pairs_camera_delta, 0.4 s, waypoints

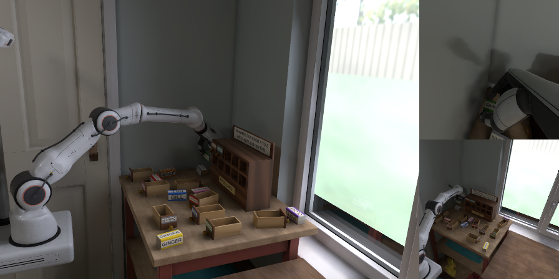R -12 64 1794, -20 74 64, 93 -6 37, 14, tips 21 42 176, 22 94 178, 9 61 96, -14 58 85, -30 58 77. Base. Camera 600, 3 -97 -25

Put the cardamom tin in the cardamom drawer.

position x=-52 y=-45 z=-45 rotation rx=-0.6 ry=-0.5 rz=-0.2 grip=-14 thumb thumb_x=+1 thumb_y=+13 thumb_z=-4 index index_x=+2 index_y=-13 index_z=-3 middle middle_x=+0 middle_y=+1 middle_z=-6 ring ring_x=-1 ring_y=+1 ring_z=-5 little little_x=+0 little_y=+1 little_z=-4
